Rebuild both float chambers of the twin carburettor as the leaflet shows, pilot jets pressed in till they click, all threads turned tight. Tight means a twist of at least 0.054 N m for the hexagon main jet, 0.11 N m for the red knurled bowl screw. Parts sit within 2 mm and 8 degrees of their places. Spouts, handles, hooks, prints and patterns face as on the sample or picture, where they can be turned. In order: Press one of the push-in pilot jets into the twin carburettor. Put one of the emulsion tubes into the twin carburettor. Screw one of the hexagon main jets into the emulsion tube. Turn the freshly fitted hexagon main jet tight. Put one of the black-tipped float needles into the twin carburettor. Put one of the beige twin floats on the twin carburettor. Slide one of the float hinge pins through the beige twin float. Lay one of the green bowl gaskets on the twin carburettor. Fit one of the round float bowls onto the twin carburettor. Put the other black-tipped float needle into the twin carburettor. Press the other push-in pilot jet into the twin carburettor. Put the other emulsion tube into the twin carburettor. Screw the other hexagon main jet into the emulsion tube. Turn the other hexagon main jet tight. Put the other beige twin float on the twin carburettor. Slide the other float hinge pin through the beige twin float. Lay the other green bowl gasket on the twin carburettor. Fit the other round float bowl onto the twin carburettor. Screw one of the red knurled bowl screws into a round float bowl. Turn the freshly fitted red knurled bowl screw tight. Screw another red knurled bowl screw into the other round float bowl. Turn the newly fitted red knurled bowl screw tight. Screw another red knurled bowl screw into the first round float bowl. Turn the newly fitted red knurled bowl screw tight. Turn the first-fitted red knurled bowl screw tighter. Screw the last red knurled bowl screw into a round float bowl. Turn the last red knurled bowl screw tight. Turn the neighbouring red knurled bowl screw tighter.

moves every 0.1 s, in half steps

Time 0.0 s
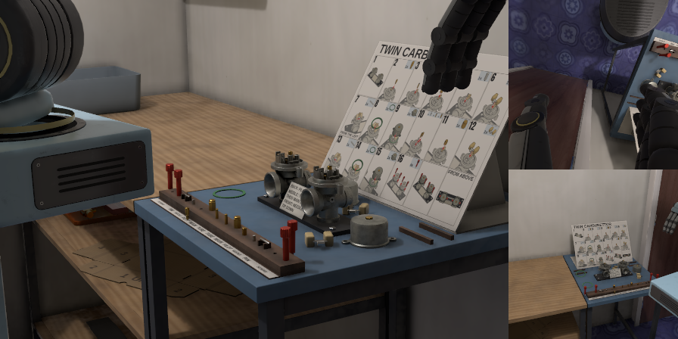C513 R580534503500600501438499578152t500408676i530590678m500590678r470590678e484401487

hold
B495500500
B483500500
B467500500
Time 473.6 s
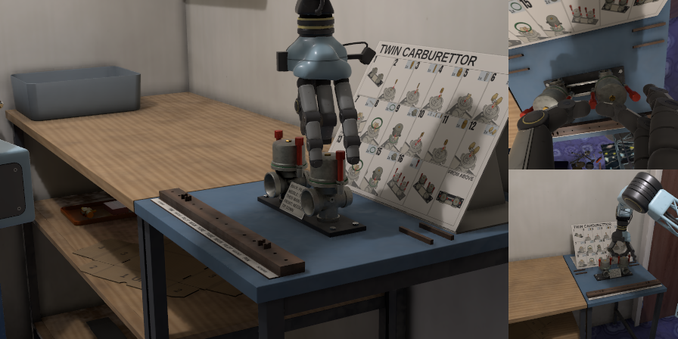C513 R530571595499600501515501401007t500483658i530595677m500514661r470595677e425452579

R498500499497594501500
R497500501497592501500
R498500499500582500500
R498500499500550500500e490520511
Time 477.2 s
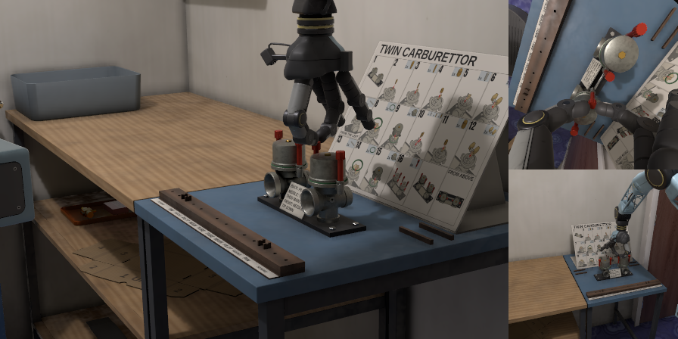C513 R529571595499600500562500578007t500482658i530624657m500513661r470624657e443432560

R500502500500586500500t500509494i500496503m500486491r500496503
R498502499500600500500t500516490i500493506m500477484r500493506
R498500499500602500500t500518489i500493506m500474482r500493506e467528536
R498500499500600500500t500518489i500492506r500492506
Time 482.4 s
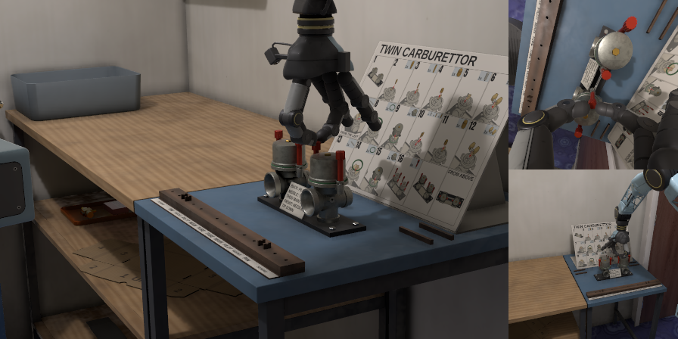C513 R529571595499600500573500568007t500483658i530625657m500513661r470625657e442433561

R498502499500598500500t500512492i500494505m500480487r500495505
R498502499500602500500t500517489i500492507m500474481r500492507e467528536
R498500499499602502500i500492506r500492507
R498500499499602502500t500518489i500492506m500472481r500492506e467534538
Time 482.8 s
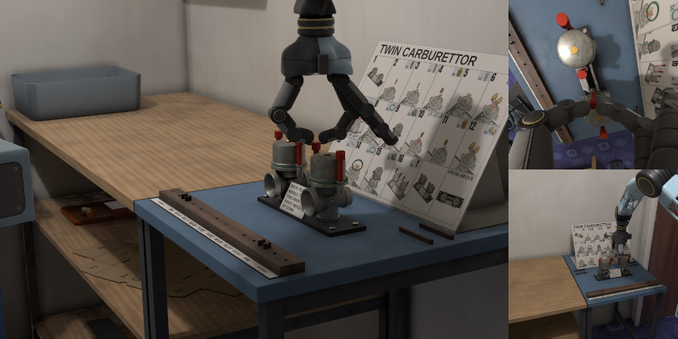C513 R529571595499600500600501504007t500483658i530616664m500514660r470617664e436439568

R498500499500600500500i500492506r500492506
R498502499498598499500i500492505r500493505
R498502499498598499500i500492505m500472480r500493505
R498502499500598500500i500493504r500496503e473536531
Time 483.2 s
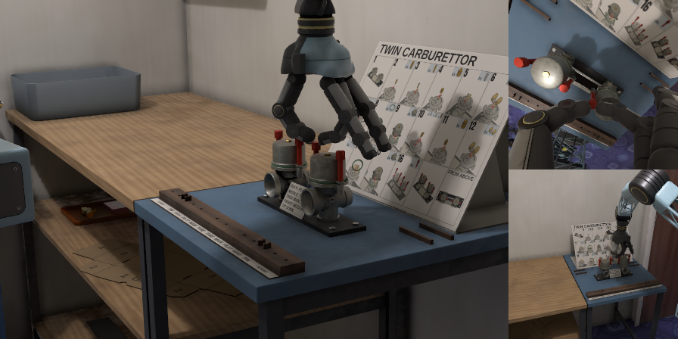C513 R530571595499600500579501439007t500484658i530607670m500514661r470608670e430445574

R498502499500598500500i500492504r500498501
R497502501500596500500
R497502501499594502500i500493503r500501499e476538528
R497502501499594502500i500494503
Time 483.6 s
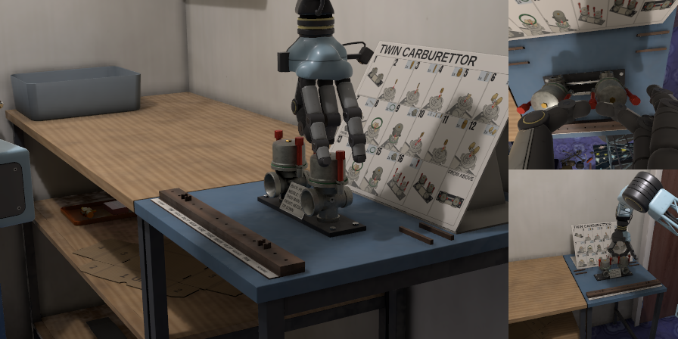C513 R530571595499600501525501403007t500484658i530599674m500514661r470603674e426451579

R497502501497594501500
R497502501498594499500e480536523
R496502501500592500500
R497502501500570500500e486530518
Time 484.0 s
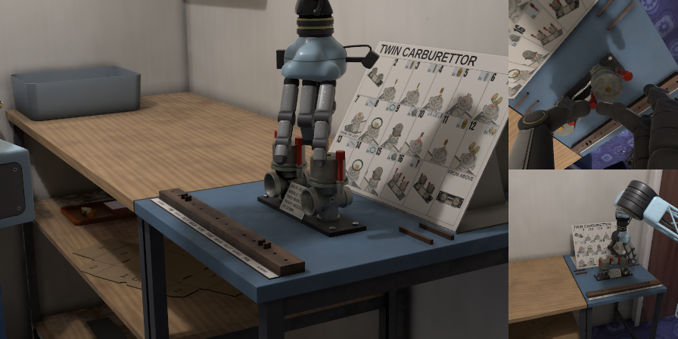C513 R530571594500600501461500408007t500484658i530595676m500514661r470603674e422458584

R497502501499536502500
hold
hold
Rt500516489m500473481
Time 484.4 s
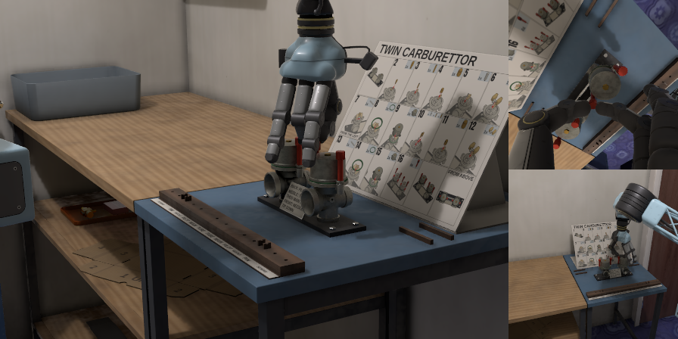C513 R530571594499600500453500412007t500484658i530595676m500514661r470603674e421461585

R497500501500494500500t500508495m500486492r500502499
R497500501500486500500t500499500m500499500r500501500
R497498501500458500500m500501500
R497494501500428500500t500499500e509472484
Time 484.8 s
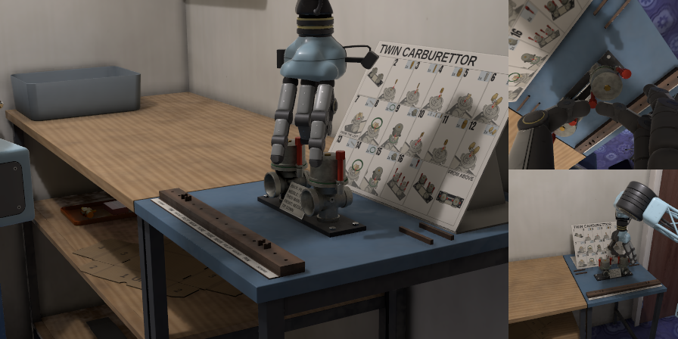C513 R529571595499600500463500407007t500483658i530595676m500514661r470603673e422459584

R500494500500408500500t500498500m500502500r500499501
R501496498500404500500i500504498m500502500r500501499
R502500501500402500500t500497500i500511494m500503500r500508495e518464476
R500498500501404498500t500499500i500518490r500513491
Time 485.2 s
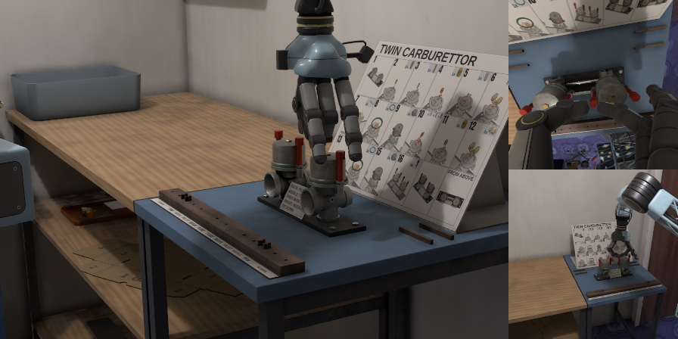C513 R529570595499600500536500407012t500481658i530602673m500517661r470607671e425452580

R499498502501404498500i500519488m500501499r500513491e518468476
R501498498500404500500i500517488m500500499r500507495
R503500499500404500500i500512491r500505496e524468472
R500500500500402500500i500508494r500505495
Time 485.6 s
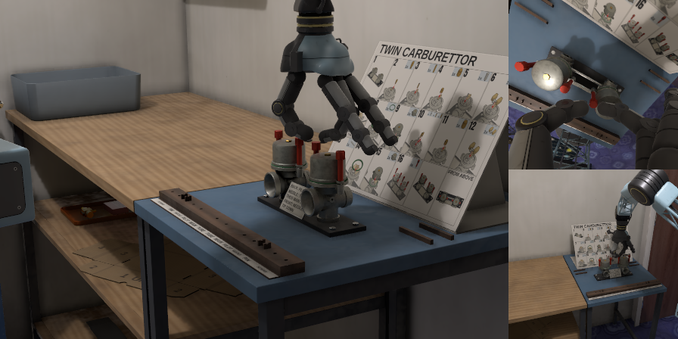C513 R529570595500600500586500449013t500481658i530622659m500517660r470617664e429445574

R500500500500400500500r500507494e524470470
R500498500500400500500i500501499r500507494
R503500499500400500500e526472471
R500498500502400501500r500502498
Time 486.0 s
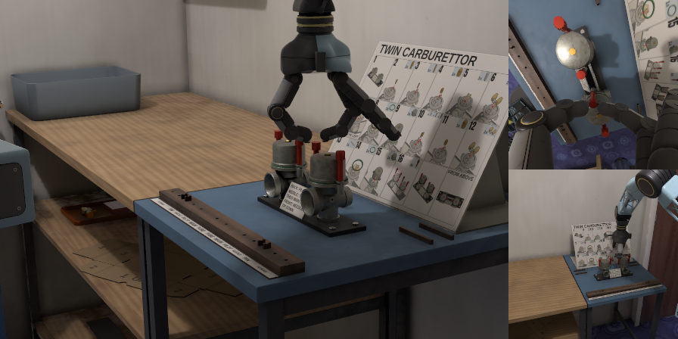C513 R529570595500600500599501517013t500481658i530623659m500517660r470624658e434439568

R500500500500400500500i500502498
R500500500500400500500r500501499e529474467
R500504500500398500500
R500506500500402500500i500503497
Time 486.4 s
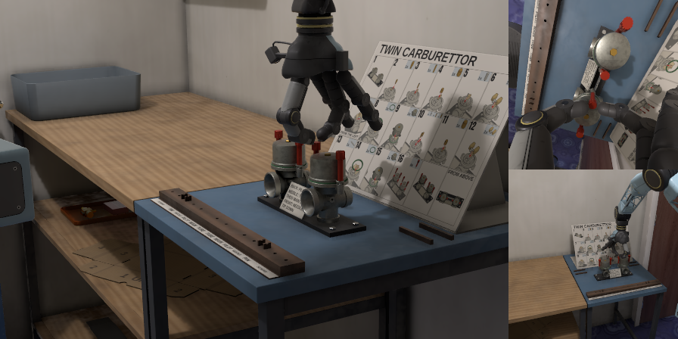C513 R529571595499600500564501577013t500481658i530622659m500517660r470624657e441433562

R503506499500434500500e521490481
hold
hold
hold
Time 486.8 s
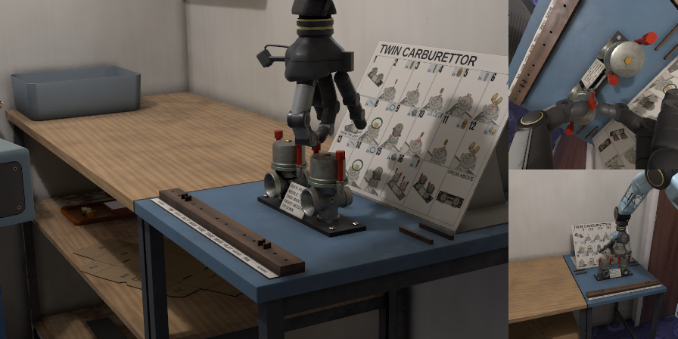C513 R529571596499600500547500588013t500481658i530622659m500517660r470625657e443432559

hold
hold
R500500500500502500500t500502500i500503498m500499500
R500500500500508500500t500505500m500495500
R500500500500520500500
